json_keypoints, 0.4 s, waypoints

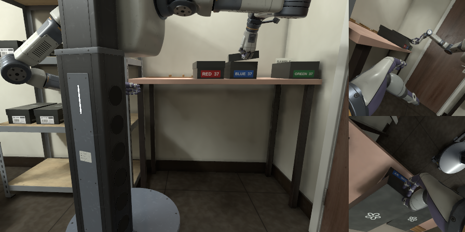R 605 -385 958, 82 40 -41, -40 -11 -91, 16, tips 13 33 123, 26 72 127, 5 54 121, -10 43 56, -22 42 50. L 237 122 764, -30 -93 -23, -87 36 -34, 96, tips 15 12 123, 21 -106 124, 4 -106 125, -13 -107 122, -28 -104 102. Base. Camera -587 -462 854, 90 37 -21, 38 -92 0
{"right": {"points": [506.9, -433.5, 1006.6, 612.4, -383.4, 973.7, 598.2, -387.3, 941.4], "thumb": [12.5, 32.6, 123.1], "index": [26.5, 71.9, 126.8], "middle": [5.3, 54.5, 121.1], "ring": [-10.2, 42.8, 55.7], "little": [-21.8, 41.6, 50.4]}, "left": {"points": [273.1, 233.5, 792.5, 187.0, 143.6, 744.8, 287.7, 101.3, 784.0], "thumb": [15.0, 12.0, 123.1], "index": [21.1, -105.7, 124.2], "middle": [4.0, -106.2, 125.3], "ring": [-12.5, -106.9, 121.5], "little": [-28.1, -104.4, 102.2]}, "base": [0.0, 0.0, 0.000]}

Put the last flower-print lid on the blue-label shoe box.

{"right": {"points": [496.7, -431.1, 1006.7, 599.2, -381.4, 967.8, 591.3, -383.5, 949.5], "thumb": [20.4, 73.9, 101.1], "index": [20.3, 37.9, 114.8], "middle": [5.4, 41.6, 114.5], "ring": [-10.5, 42.3, 56.2], "little": [-21.5, 41.5, 50.3]}, "left": {"points": [273.0, 233.6, 792.5, 187.0, 143.7, 744.8, 287.6, 101.4, 784.0]}}
